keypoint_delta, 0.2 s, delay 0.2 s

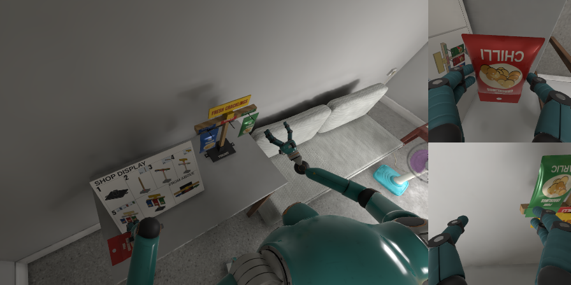R 400 753 651, -49 -28 83, -86 1 -51, 112, tips 0 -65 146, 12 64 147, -12 64 147. L -239 872 122, -40 92 -1, 41 17 -90, 90, tips 0 56 145, 12 -51 146, -12 -52 146. Base. Camera 968, 7 81 58, 100 -9 0

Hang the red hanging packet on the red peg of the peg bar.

R500500500t500499500i500501500m500500500 L528495516422482552470450527t500485500i500511500m500515500 B500500500
